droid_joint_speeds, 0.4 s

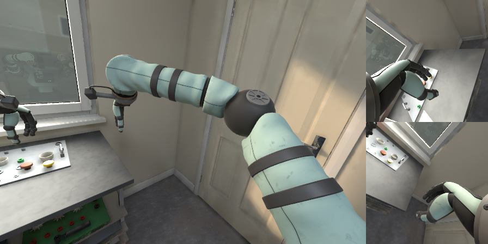R joints 131 48 -97 68 119 -86 78, 660 -120 322, 0 0 -100, 99 -10 0, 33, tips 13 17 104, 20 62 105, 5 63 105. L joints 122 41 -92 44 127 -75 35, 719 124 296, 0 0 -100, -96 28 0, 34, tips 13 -16 105, 20 -62 105, 5 -63 105. Torso joints 181. Base. Head -32 10. Camera 187 -50 519, 78 -53 -34, -52 -85 11

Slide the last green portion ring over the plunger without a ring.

[0.00, 0.00, 0.00, 0.00, 0.00, 0.00, 0.00, 0.59, 0.000, 0.000, 0.000, 0.000, 0.000, 0.000, 0.000, 0.000, 0.000, 0.00, 0.00, 0.00, 0.00, 0.00, 0.00, 0.00, 0.58, 0.000, 0.000, 0.000, 0.000, 0.000, 0.000, 0.000, 0.000, 0.000, 0.000, 0.231, -0.031, 0.218, 0.00, 0.00]
